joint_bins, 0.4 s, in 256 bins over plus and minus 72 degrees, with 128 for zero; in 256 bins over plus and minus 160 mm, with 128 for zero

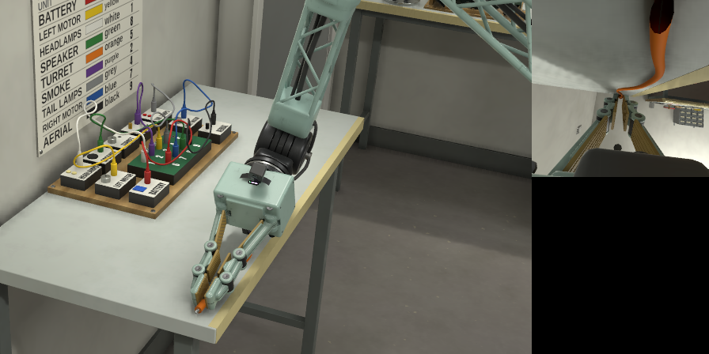R joints 17 57 110 70 73 14, 727 104 803, 2 93 -36, -100 2 0, 11. Torso joints 25. Camera 310 1178 1577, 27 -86 -44, -94 -34 8

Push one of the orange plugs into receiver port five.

128 125 129 127 129 130 0 128
